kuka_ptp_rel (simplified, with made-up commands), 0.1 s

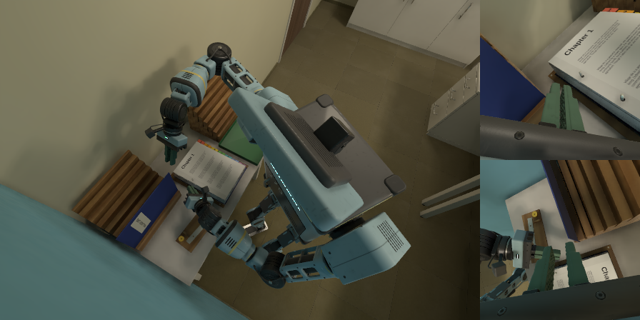R joints -36 97 54 127 98 -60 17, 405 -320 313, 36 36 -86, 46 -87 -17, 17. L joints 43 -5 -62 82 51 -42 111, 370 -259 119, 11 -89 -44, -80 19 -57, 4. Torso joints 496. Base. Camera 400 170 1126, -26 -41 -87, -90 44 6

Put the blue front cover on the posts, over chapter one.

R: PTP_REL {A1 -0.26, A2 5.76, A3 0.01, A4 -2.24, A5 -0.07, A6 -0.72, A7 0.72}
L: GRIP(6.8)
